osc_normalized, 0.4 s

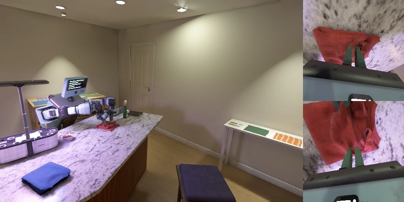R 653 -54 57, 17 23 -96, 98 0 17, 9. L 652 61 61, 17 -31 -93, 98 0 17, 9. Base. Camera 1608 -1334 727, -32 92 -25, 94 34 5

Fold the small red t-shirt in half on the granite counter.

[0.037, 0.001, -0.116, 0.000, 0.000, 0.000, 0.83, 0.030, 0.002, -0.102, 0.000, 0.000, 0.000, 0.82, 0.000, 0.000, 0.000]
